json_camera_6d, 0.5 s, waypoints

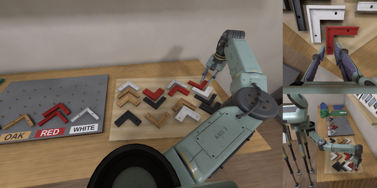R 408 -94 694, 0 64 77, -75 -51 43, 30. Base. Head -8 50. Camera 524, 0 -64 -77
{"arm": {"position": [0.408, -0.094, 0.694], "rotation": [-0.663, 0.572, -0.483, -0.748, -0.509, 0.425], "gripper": 0.030}, "base": [0.000, 0.000, 0.000], "head": [-0.141, 0.872]}

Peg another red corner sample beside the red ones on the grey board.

{"arm": {"position": [0.408, -0.080, 0.711], "rotation": [-0.670, 0.567, -0.479, -0.742, -0.514, 0.430], "gripper": 0.030}, "base": [0.000, 0.000, 0.000], "head": [-0.139, 0.871]}
